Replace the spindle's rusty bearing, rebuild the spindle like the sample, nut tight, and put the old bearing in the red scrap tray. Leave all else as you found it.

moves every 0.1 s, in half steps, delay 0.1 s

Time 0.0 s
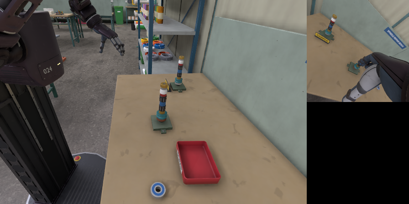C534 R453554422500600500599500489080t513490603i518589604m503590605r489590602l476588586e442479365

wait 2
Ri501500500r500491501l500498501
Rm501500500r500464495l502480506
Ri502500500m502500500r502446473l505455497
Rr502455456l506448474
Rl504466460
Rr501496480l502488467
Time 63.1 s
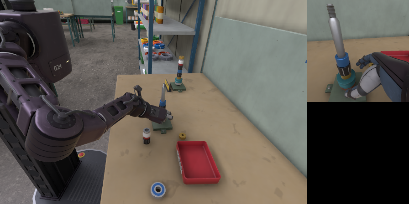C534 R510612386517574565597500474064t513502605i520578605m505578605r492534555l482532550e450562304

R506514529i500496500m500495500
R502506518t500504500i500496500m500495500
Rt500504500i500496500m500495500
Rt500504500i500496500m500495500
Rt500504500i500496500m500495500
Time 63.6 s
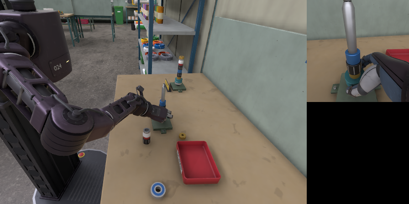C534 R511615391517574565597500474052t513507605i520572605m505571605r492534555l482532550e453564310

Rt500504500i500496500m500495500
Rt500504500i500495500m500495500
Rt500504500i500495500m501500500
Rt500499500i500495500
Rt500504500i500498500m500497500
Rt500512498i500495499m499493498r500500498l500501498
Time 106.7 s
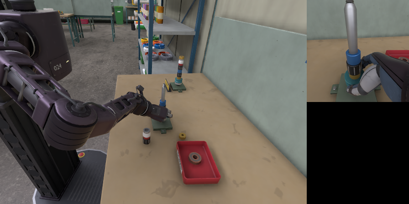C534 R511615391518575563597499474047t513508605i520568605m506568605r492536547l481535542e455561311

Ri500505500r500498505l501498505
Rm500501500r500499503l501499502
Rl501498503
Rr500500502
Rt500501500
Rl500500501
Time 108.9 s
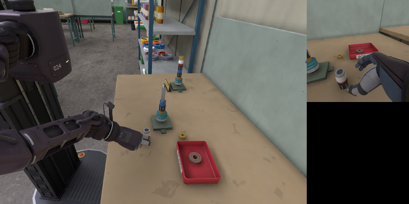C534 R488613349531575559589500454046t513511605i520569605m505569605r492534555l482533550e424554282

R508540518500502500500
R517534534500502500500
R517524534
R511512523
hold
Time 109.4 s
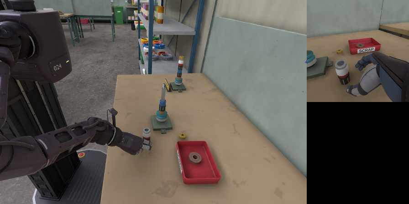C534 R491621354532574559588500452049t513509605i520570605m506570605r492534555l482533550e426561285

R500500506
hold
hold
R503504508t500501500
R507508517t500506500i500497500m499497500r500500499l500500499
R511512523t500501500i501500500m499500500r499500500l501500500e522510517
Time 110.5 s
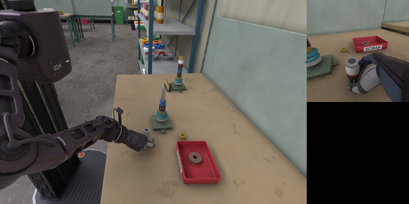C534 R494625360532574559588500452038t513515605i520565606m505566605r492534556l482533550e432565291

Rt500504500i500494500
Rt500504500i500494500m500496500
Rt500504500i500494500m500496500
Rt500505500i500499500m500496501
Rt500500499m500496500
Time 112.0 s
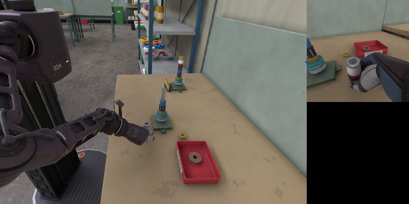C534 R495615361532574559588500453024t512520605i520556606m506558605r492534551l482533546e433562290

R517394532500494500500e530446500
R522392541500492500500e537446509
R525396547500490500500t502513497r500501498l500501498e542442513
R528398552500488500500
R530402554500486500500
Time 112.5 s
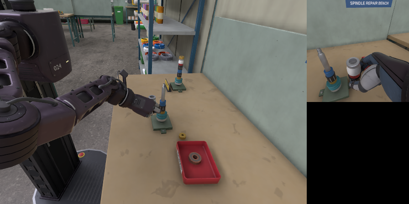C534 R500589370528574561591500459024t512520605i520556606m506557605r492534549l482534544e442548290

R533406556500486500500
R533412559500486500500r499501499e544440537
R535422563500486500500
R532446561500488500500
R527478551501490499500
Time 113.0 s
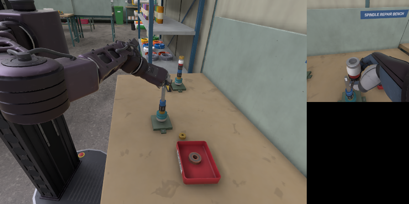C534 R508567385520575564595500470024t512520605i520556606m506557605r491535547l482535543e453533299

R517506532501492499500
R508522518
R502522507
hold
hold
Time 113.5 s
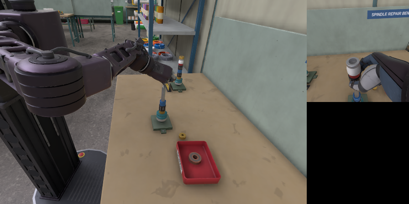C534 R511569391517574565597500474024t512520605i520556606m506557605r491536547l482535543e458534305

hold
R496506502t503514496
R496516502501500501500
R499524501
R499528501e499514499
R499528501e500514503
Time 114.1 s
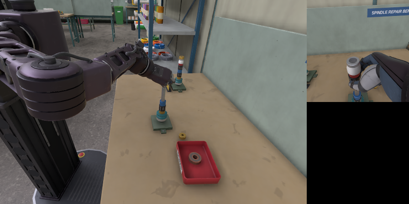C534 R511572391517574566597501474024t514520604i520557606m506557605r491536547l482535543e458537305

R499526501e500514503
hold
R497504503
hold
hold
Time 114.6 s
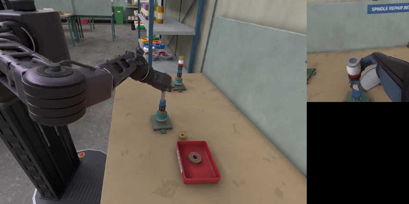C534 R511577391517574566597501474024t514520604i520557606m506557605r491536547l482535543e458539305

hold
R499506501t501513497
R499516501
R499524501
R499526501
R499532501
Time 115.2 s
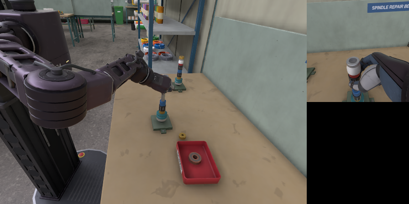C534 R511580391517574566597501474024t513520604i520557606m506557605r491536547l482535543e457541305

R499536501
R499538501
R499538501
R497530503e500514506
R499520501t501510498i499494499m499496499
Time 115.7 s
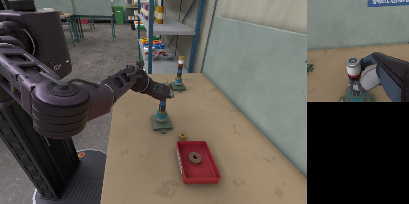C534 R511589391517574566597501474024t513520604i520557606m506557605r491536547l482535543e457548306

R499510501t500503500i500498500m500499500
Rt500499500i500501500m500501500
Rt500497500i500503500m500503500
Rt500495500i500505500m500505500
Rt500491499i500511499m500510500r500500503l500500502
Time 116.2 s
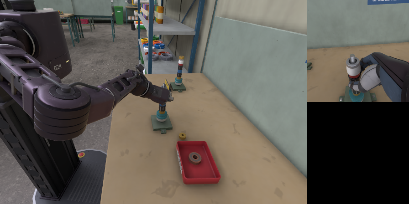C534 R511592391517574566597501474028t513518605i520558606m505559605r491536547l482535543e457549306

Rt500494500i500508499m500507500r500499503l500499503
R499498501r500500504l500498505
Ri500501500r500500503
Rr500500503l500500503
Rl501500501
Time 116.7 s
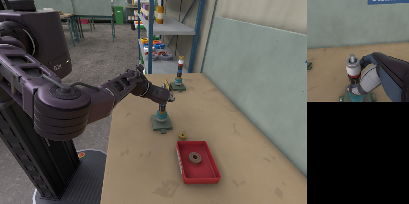C534 R511592390517574566597501474044t513511605i520567605m505567605r491535551l482533547e457549306

Rr500500502l501500501
Rl501500501
Rl500500501
Rr500499501l500500501
hold
R497496497t500498500i500503500m500503500
R495490488r500500501
R490480472t500498500r500500501
R486470455
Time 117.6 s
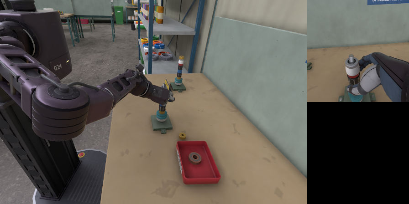C534 R511592389517574566597501474047t513510605i520569605m505569605r491534555l482533550e456548305

R490474448494496500500
R502486453487490502500
R515506468480484504500
R529522480475478504500e516460512
R533534490472476504500e525462523
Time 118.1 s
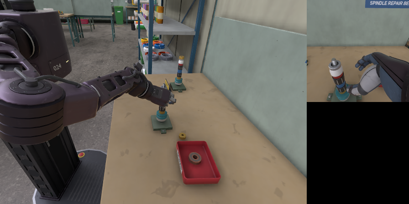C534 R510588378512578561598500480048t513509605i520570605m505570605r491534556l482533550e451541297

R535536491470474503500e532466534
R535536491472476502500e532470537
R535536491470476500500e532476539
R534536493472476499500
R532536494472474499500
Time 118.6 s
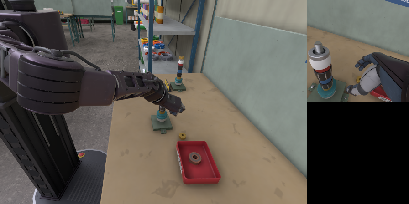C534 R519597374499591541600501501048t513509605i520570605m505570605r491534556l482533550e458533305

R534536493471474496500
R534536493470476495500
R532536491471476493500
R531536493473476492500e521514540
R529544494474476490500
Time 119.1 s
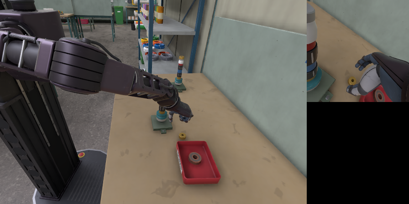C534 R528607371495598517597501523048t513509605i520570605m505570605r491534556l482533550e465531317

R524556494477480493500e513542533
R518556495484486494500e507552522
R507544498490492496500e501544511
R501526501e497532503
R500510503e497516500
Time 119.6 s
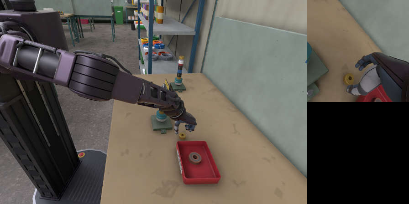C534 R533620369499600500593501538048t513509605i520570605m505570605r491534556l482533550e468541324

Re499506499
hold
hold
hold
hold
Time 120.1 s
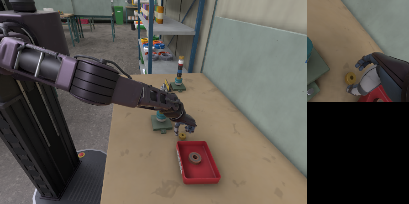C534 R534621369500600499593501538048t513509605i520570605m505570605r491534556l482533550e468543324

R499508501t500504500i500498500m500499500
R499520501501500499500t500509499i500496500m500496500r500500498l500500499
R499526501t500505500i500495500m500495500r500499500l501500500
R499524501t500504500i500495500m500495500r500499500
R499514501t500503500i500495500m500495500r500500501l500500501
R497506503i500495500m500495500
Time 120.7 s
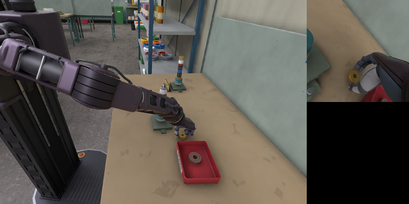C534 R534626369500600500593500538038t513515604i520565605m505566605r492533555l482533550e467546325

Rt500504500i500495500m500495500
Ri500495500m500495500
Rt500503500i500495500m500495500
R499500501t500504500i500495500m500495500
Rt500501500i500495500m500495500
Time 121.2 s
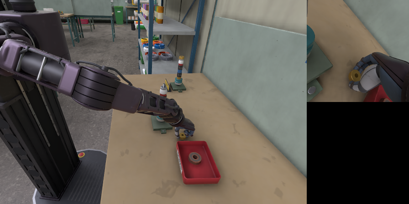C534 R534627369500600500593500538026t513519604i520558605m505558605r491534556l482533550e467547325

Rt500503499i499499499m500499499
Rt500509498i499497499m500497499r500500498l501500498
Rt501516496i499495498m500496498
Ri499494498m500494498r500500497
R499492501t501515496i499492498m500493497l501500498
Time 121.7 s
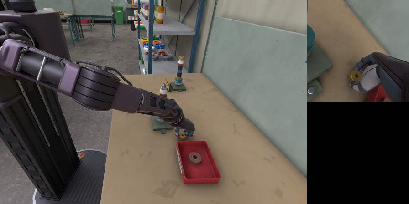C534 R534627369500600500593500538023t513521604i520557605m505557605r492534554l482533549e467547325

R499478501r500500498
R497456506500496500500r500500498l501500498e501466490
R493434510500488500500r500500498l500500498e504446490
R491424516500476500500
R487430523500468500500m499493498r500500498l500500498
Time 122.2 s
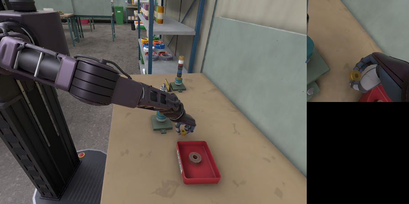C534 R533619370500600500591500541022t513521604i520556605m506556605r492534551l483533546e468541323

R484440526500462500500
R484442526500460500500
R484442526500460500500r500501498l500501499
R483444528500460500500
R484444526500460500500
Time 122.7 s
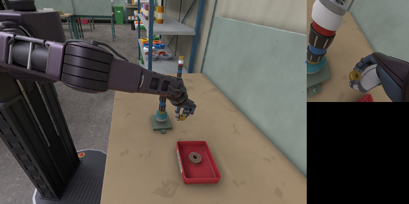C534 R530603375500600500574500567022t513521604i520556605m505556605r492534549l482533544e467533320

R484444526500458500500
R486444528500458500500r500501499l500501499
R486444528500460500500
R486442528500460500500
R484442526500460500500
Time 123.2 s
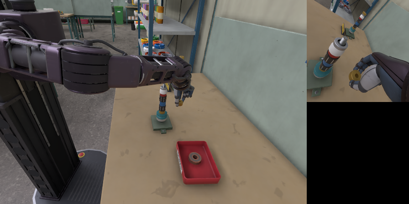C534 R527589382500600500546499589022t513521604i520556605m505556605r492535548l482535543e467533320

R484444526500460500500
R484446526500460500500e510478531
R483448525500460500500e512478532
R481452524497462500500
R480458519499462499500
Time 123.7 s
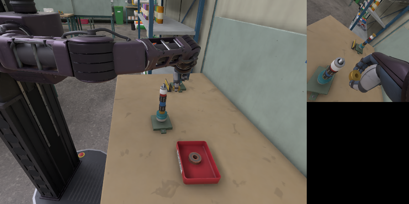C534 R523576388500600501512499599022t513521604i520556605m505556605r492535547l482535543e469529326

R475470515500460500500
R471474514500460500500
R469482510499462501500e502486518
R466490507500462500500e504482514
R465498503500462500500e499482507
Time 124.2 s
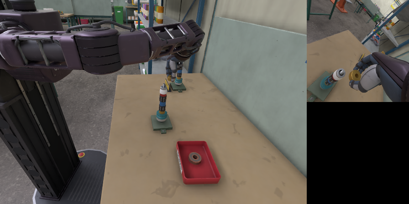C534 R517568391500600500478500598022t513521604i520556605m505556605r492535547l482535543e471527332

R468510503500470500500e502488507
R479518503499482501500t500514496r499501499e499504501
R490518502499492501500e500506503
R496510502e500508500
Re499504499
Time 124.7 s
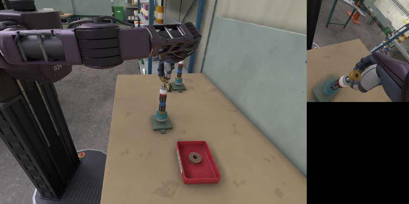C534 R511570392500600500458500591022t513521604i520556605m505556605r491536547l482535543e471525333

hold
hold
R499504501
R497510500
R496514502
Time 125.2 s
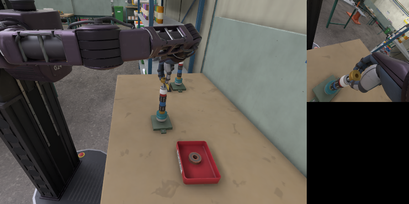C534 R511571391500600500457500590022t513521604i520556605m505556605r491536547l482535543e471526333

R497514503
R499514501
R499514501500502497500
R499508501500516497500
R499502501500536500500e490490467
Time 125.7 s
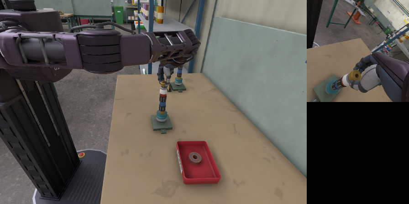C534 R511575391500600500458500591022t513521604i520556605m505556605r491536547l482535543e471528332

R499502501500570500500
R499502501500598500500e469452432
R499502501500610500500
R499502501500606500500e471400485
R499502501501588499500
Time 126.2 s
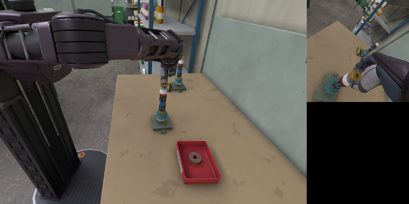C534 R511575392500600499519501598022t512521604i520555605m505557605r491536547l482535543e466519320

R499502501501566499500e481400542
R499502501501550501500
R500502503501544501500e482414580
R500502500500544500500e478418596
R497502500499548501500e480440582
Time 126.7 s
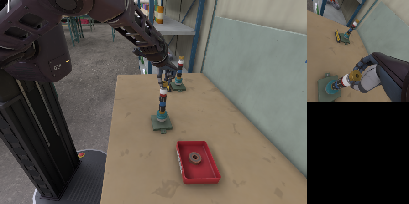C534 R511575392500600501569499572022t511521604i520555605m505557605r491536547l482535543e461495331

R497504500497560503500e497488527
R500502500500574500500t503513497m500491497e515526486
R501502499500586497500e526546480
R500502500500600497500e535558500
R499500501500614500500e538562526
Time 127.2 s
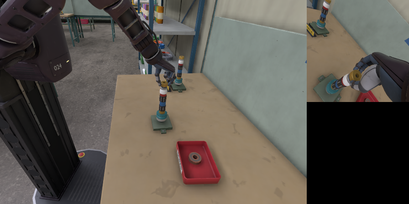C534 R511575392501600500597499525022t512522604i520556605m505557605r491536547l482535543e461492338

R499502501500620500500e529538566
R499502501500622500500
R497500500499622501500e507510606
R497502500500612503500e492498611
R496500502499586501500e484492599
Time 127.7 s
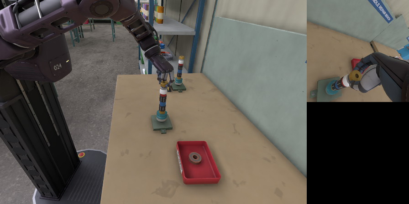C534 R511575391501600500573500432022t513521604i520555605m505556605r491536547l482535543e466501353

R496500502500554500500e485494567
R496500502500526500500
hold
hold
R496502502500482500500t501510498i499496499m500495498e505500483
